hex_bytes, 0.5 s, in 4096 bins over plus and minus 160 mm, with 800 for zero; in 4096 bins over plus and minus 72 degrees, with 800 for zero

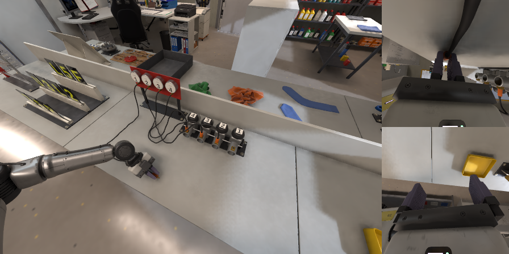R 526 276 66, 0 100 0, 99 0 -11, 94. L -169 592 188, 58 75 -32, 49 0 87, 13. Head 7 52. Camera 1415, 0 79 62, 100 0 0

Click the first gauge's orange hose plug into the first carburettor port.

80080080080080080000040FA0870D7E19E7A8BFFE800800
